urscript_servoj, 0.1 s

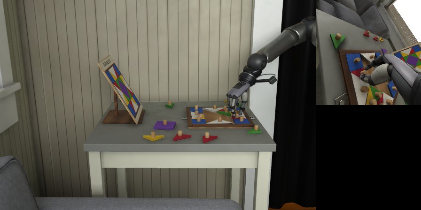R joints 147 62 24 128 -84 -29 8, 425 -136 33, 0 1 -100, 71 71 0, 8, tips 13 25 104, 13 53 105, 6 38 53, -8 36 47. Torso joints 605. Base. Camera 363 1117 406, 27 -93 -27, -96 -27 -2
servoj([2.5634, 1.0814, 0.4150, 2.2414, -1.4588, -0.5114, 0.1428])
rq_move(230)
set_thumb([0.013, 0.025, 0.104])
set_index([0.013, 0.053, 0.105])
set_middle([0.006, 0.038, 0.053])
set_ring([-0.008, 0.036, 0.047])
set_torso([0.605])
set_base([0.000, 0.000, 0.0000])

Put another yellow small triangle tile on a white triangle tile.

servoj([2.5685, 1.0102, 0.4599, 2.2155, -1.4265, -0.5136, 0.2184])
rq_move(206)
set_thumb([0.013, 0.020, 0.104])
set_index([0.012, 0.059, 0.105])
set_middle([0.006, 0.037, 0.058])
set_ring([-0.008, 0.035, 0.051])
